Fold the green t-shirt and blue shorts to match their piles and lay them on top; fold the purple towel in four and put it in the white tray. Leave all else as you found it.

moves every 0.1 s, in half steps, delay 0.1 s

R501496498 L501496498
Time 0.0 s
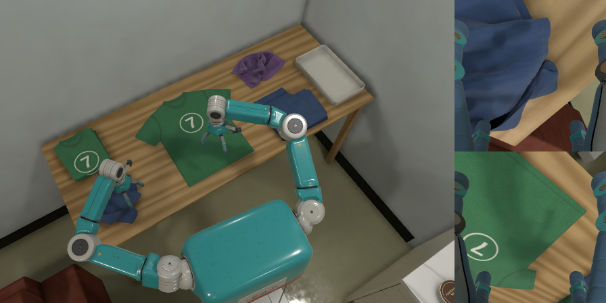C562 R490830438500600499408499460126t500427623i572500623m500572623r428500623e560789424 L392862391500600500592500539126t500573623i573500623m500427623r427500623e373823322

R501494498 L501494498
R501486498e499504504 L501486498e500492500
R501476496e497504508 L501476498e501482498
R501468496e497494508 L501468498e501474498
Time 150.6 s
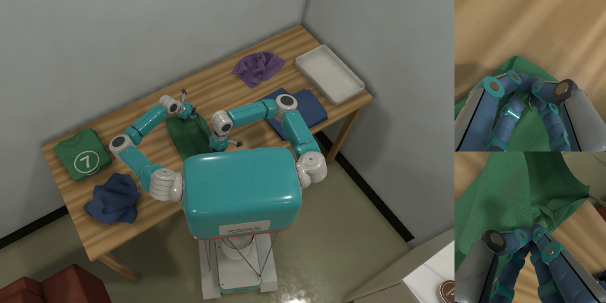C562 R488858432488598482415480451000t500493624i507500628m500507628r492500626e560821467 L459885505546583532572444542001t500505623i509500623m500490621r492500623e390838429

R493502493504500502500 L498498496508498503500
R489506491506500505500 L494500495510496505500
R487508491508500505500 L494500495511496507500
R485510490508502505500 L494500495513496507500
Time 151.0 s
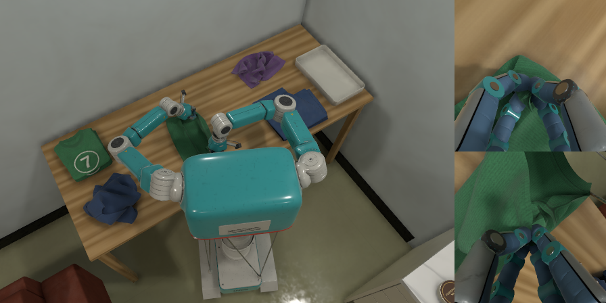C562 R487860431486598484416480450000t500493624i507500628m500507628r492500626e559821467 L458885504543582537572444540001t500505623i509500623m500490621r492500623e389838428

R483510488508502505500 L497498494513496507500
R487508491 L497498494511496507500
R491504493504500502500 L496498496508496505500
L498498498504498502500
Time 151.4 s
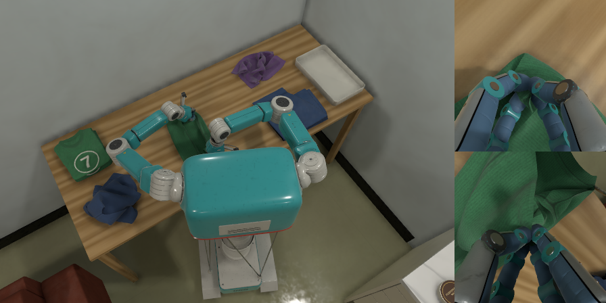C562 R483862430484598489416480450000t500493624i507500628m500507628r492500626e556822466 L457886503538581545574444537001t500505623i509500623m500490621r492500623e387839426

hold
R500498498
hold
hold
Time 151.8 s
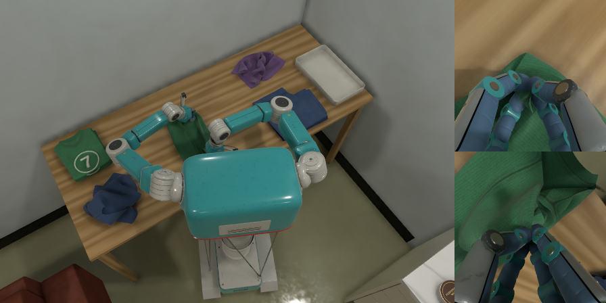C562 R483863429483598489416480450000t500493624i507500628m500507628r492500626e556822466 L457886503537580546574444537001t500505623i509500623m500490621r492500623e387839426

hold
hold
hold
L502498500 B500500501
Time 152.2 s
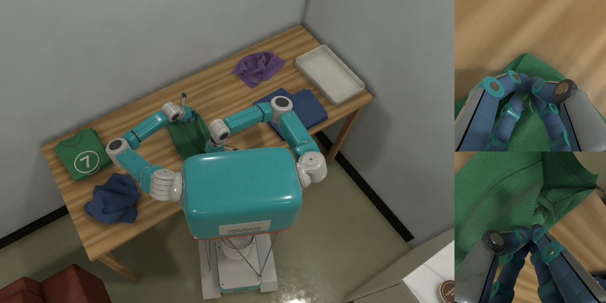C562 R483863429483598489416480450000t500493624i507500628m500507628r492500626e556822466 L457886503537580546574444537001t500505623i509500623m500490621r492500623e387839426

R502498500 L504498500 B500500503
L504498500 B500500506
R502498500502502500500 L504498500500502500500 B500500509
R502496498 L506496501 B500500511
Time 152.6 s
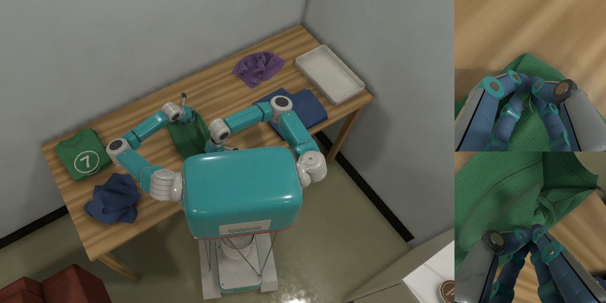C562 R483863429483598489416480449000t500493624i507500628m500507628r492500626e555822466 L456886504537580546574444538001t500505623i509500623m500490621r492500623e387839425

R504496500500502500500 L512496503502502500500 B499501512
R506498503500504500500 L515498506502504500500 B499501514
R508498503500504500500 L517498508500504500500 B500502515
R509498505500504500500 L519498509500504500500 B500502517
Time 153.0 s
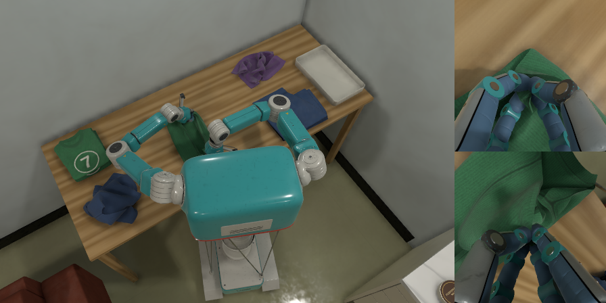C562 R482863429483598490417480448000t500493624i507500628m500507628r492500626e554822467 L455886502537580547574444538001t500505623i509500623m500490621r492500623e387839422

R509498506500506500500 L522498512500506500500 B499503518
R510496504500506500500 L524496512500506500500 B499504519
R509496506500506500500 L528496511500506500500 B499505520
R511498508500508500500 L530498514500508500500 B499505522
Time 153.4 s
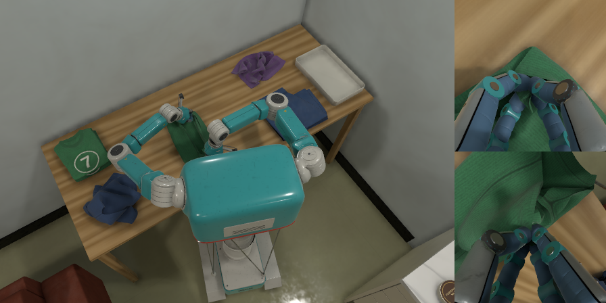C562 R482862429484598489417480447000t500493624i507500628m500507628r492500626e552822470 L454886502536580547573444539001t500505623i509500623m500490621r492500623e389840420

R513498507500508500500 L532496515500508500500 B499506524
R513498505500508500500 L531496516502508500500 B499507524
R513498507500508500500 L535498517502508500500 B498508523
R514496510500510500500 L538498519501510498500 B497509523
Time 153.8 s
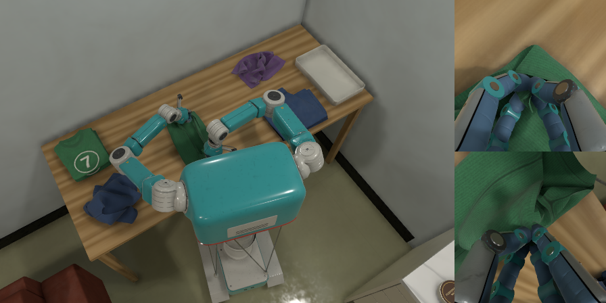C562 R481863429484598489418480446000t500493624i507500628m500507628r492500626e548822474 L452886502535580548573444540001t500505623i509500623m500490621r492500623e392840416

R516496509499510502500 L539496517500510500500 B497510524
R515498507499510502500 L536496517500508500500 B497511525
R512498508500508500500 L536498518500508500500 B497512524
R514498509500508500500 L538498518500510500500 B497513524
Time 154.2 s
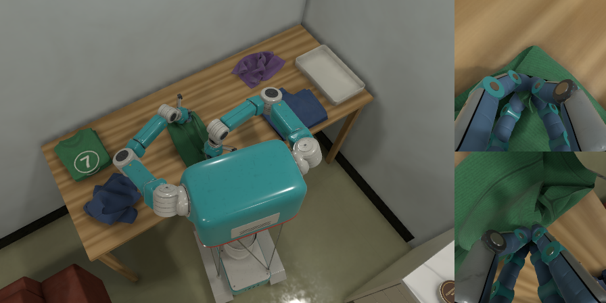C562 R481863429483598489418480447000t500493624i507500628m500507628r492500626e546823478 L452886502536580548573444540001t500505623i509500623m500490621r492500623e396840414

R514496507500510500500 L538496518502510501500 B496514524
R514496508500510500500 L538496517500508500500 B496516522
R515496506502508501500 L537496515500508500500 B496516524
R512498507500508500500 L532498516500508500500 B496518522
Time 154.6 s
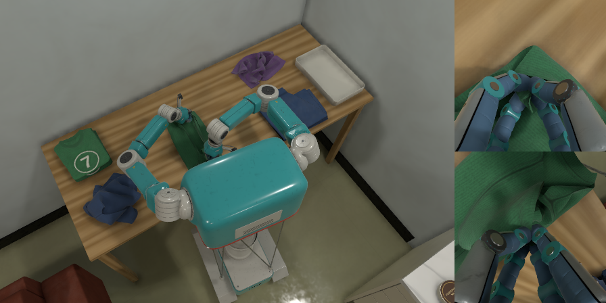C562 R481862429483598489418480447000t500493624i507500628m500507628r492500626e543823482 L452886502535581548573444540001t500505623i509500623m500490621r492500623e400840412

R512498508500508500500 L535498516500508500500 B496518522
R513498506500508500500 L533496513502508501500 B497519521
R511498505500508500500 L531496513503508499500 B497520519
R511498505500508500500 L529498514501508498500 B497521515
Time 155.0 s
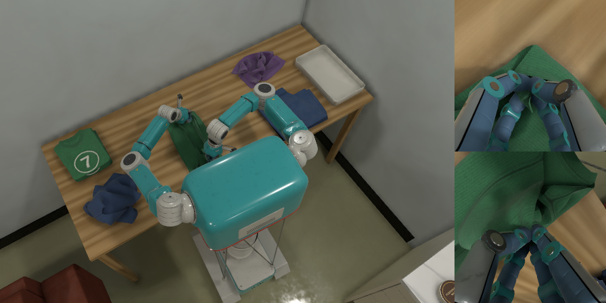C562 R481863429483598489418480447000t500493624i507500628m500507628r492500626e539823485 L452886502535580548573444540001t500505623i509500623m500490621r492500623e404839410

R513498505500508500500 L531496514500508500500 B497522515
R512498504500506500500 L527496510500506500500 B497523515
R510496503500504500500 L521496507500504500500 B498523513
R508496502500504500500 L518496508500504500500 B498524512
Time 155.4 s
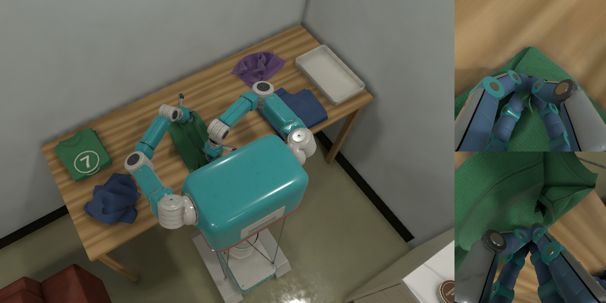C562 R482863429483598489417480448000t500493624i507500628m500507628r492500626e538824487 L454886503537580547573444539001t500505623i509500623m500490621r492500623e409839409

R506498501500504500500 L517498507502504501500 B498525506
R506498501502504501500 L519496507502504501500 B499525505
R504498500502504501500 L513496505500504500500
R503498499 L507498504
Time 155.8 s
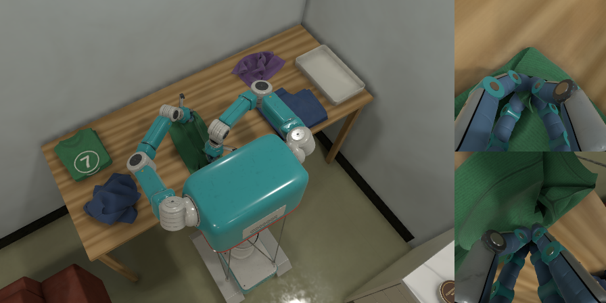C562 R482863429483598490417480448000t500493624i507500628m500507628r492500626e537824488 L455886503537580547574444538001t500505623i509500623m500490621r492500623e411838409

R506496501500502500500 L512498503500502500500
L511496502
R502498501 L504498500
hold
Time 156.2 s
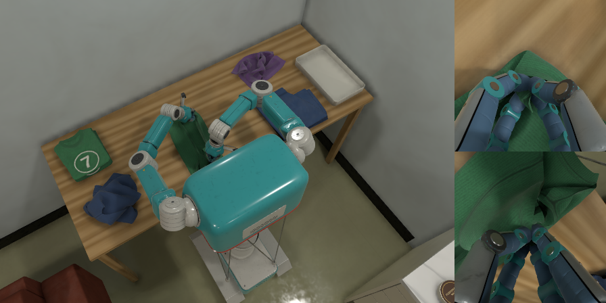C562 R483863430483598490416480449000t500493624i507500628m500507628r492500626e537823489 L456886504537580546574444537001t500505623i509500623m500490621r492500623e413838410

hold
hold
L498496499
hold
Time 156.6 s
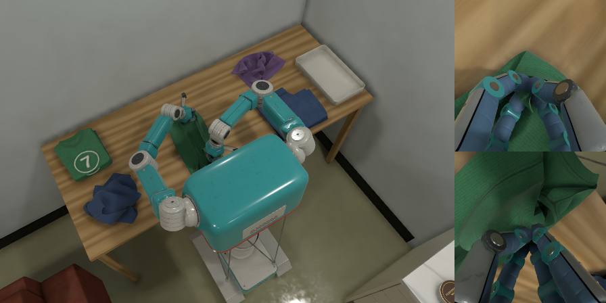C562 R483863430483598490416480450000t500493624i507500628m500507628r492500626e537824489 L457886504537580546574444537001t500505623i509500623m500490621r492500623e413838410

hold
B500500500
R499498497
R498500496 L501498498
